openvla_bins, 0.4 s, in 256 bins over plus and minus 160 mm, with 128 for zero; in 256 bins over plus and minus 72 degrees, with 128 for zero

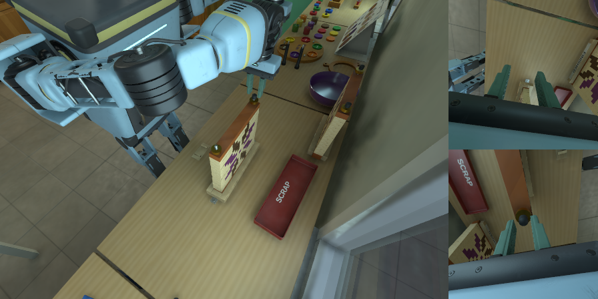R 97 -184 646, 2 57 82, -85 -42 31, 26. L 170 -423 778, 2 58 81, 86 41 -31, 42. Base. Camera 733, -2 -58 -81

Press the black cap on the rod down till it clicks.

128 126 125 128 128 128 0 128 128 128 128 128 128 97 128 128 128
